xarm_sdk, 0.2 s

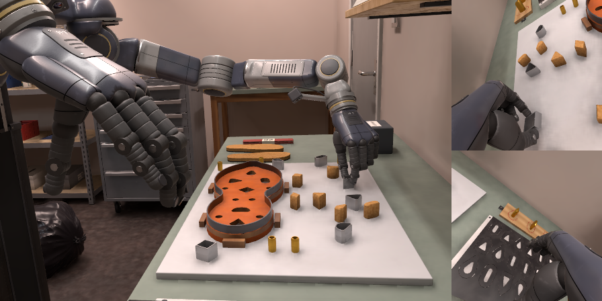R 418 -443 215, 0 0 -100, 100 0 0, 96, tips 15 -12 123, 21 106 124, 4 106 125, -13 107 122, -28 104 102. L 660 138 37, 0 0 -100, -40 92 0, 11, tips 15 -29 124, 15 -65 125, 6 -44 74, -10 -40 66, -22 -39 60. Base. Camera 593 -780 331, -20 95 -24, 98 20 -6
right.set_servo_cartesian([417.7, -442.6, 214.8, -179.8, -0.1, 90.0])
right.set_gripper_position(850)
right.move_thumb(14.9, -12.0, 123.1)
right.move_index(21.1, 105.6, 124.2)
right.move_middle(3.9, 106.3, 125.3)
right.move_ring(-12.5, 106.7, 121.6)
right.move_little(-28.1, 104.3, 102.2)
left.set_servo_cartesian([660.0, 138.1, 37.4, -179.9, 0.0, -156.2])
left.set_gripper_position(94)
left.move_thumb(14.9, -28.6, 124.4)
left.move_index(15.3, -64.6, 125.5)
left.move_middle(6.2, -43.8, 74.2)
left.move_ring(-10.0, -40.4, 66.5)
left.move_little(-21.7, -39.0, 60.0)
base.move(0.0, 0.0, 0.0)

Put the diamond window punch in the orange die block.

left.set_servo_cartesian([659.8, 138.0, 37.5, -179.9, -0.1, -156.2])
left.set_gripper_position(59)
left.move_thumb(14.9, -29.8, 124.4)
left.move_index(15.3, -62.1, 125.6)
left.move_middle(6.1, -43.9, 73.6)
left.move_ring(-10.0, -40.4, 66.6)
left.move_little(-21.5, -39.0, 60.1)
base.move(-0.1, 0.2, 0.0)
